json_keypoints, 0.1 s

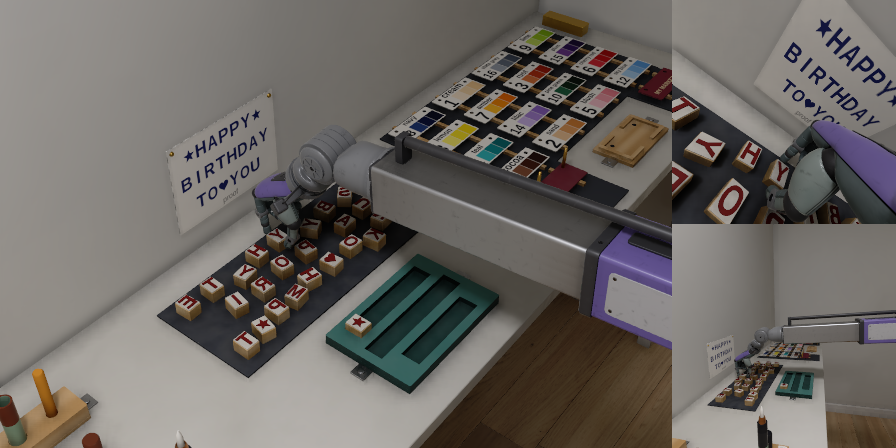R 919 135 828, 0 0 -100, 100 6 0, 18, tips 15 22 122, 15 73 123, 6 36 87, -9 31 78, -19 32 70. Base. Camera 38 776 1743, 58 -51 -64, -67 -74 -2
{"arm": {"points": [919.3, 135.2, 947.7, 900.0, 133.8, 827.8, 937.6, 135.9, 827.6], "thumb": [15.2, 21.9, 121.9], "index": [15.3, 72.9, 123.1], "middle": [6.2, 36.2, 86.7], "ring": [-9.0, 31.0, 77.9], "little": [-18.6, 32.3, 70.1]}, "base": [0.0, 0.0, 0.000]}

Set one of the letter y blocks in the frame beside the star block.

{"arm": {"points": [919.1, 135.2, 947.8, 900.0, 133.7, 827.9, 937.2, 135.8, 827.8], "thumb": [15.1, 23.5, 121.9], "index": [15.3, 70.4, 123.1], "middle": [6.7, 35.7, 86.6], "ring": [-9.1, 30.9, 77.6], "little": [-18.1, 32.5, 70.5]}}
